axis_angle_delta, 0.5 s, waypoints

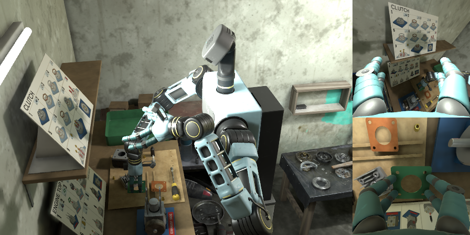R 421 -121 101, 5 3 -100, 9 100 3, 58, tips 19 -37 131, 19 37 131, -19 37 131, -19 -37 131. L 385 204 640, 74 -59 -32, -54 -81 24, 112, tips 19 66 131, 19 -66 131, -19 -66 131, -19 66 131. Base. Camera 399 1167 1305, -11 -83 -55, -99 16 -3

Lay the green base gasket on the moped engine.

right position: -2.3 6.2 13.9; rotation: 0.54 -0.84 -0.01 9.0; gripper: 4.3; thumb: 0.0 1.2 -0.2; index: 0.0 -1.9 -0.3; middle: 0.0 -1.9 -0.3; ring: 0.0 1.8 -0.3
left position: -0.1 -0.1 0.0; rotation: 0.93 -0.31 0.19 0.1
base: 0.0 0.0 0.0
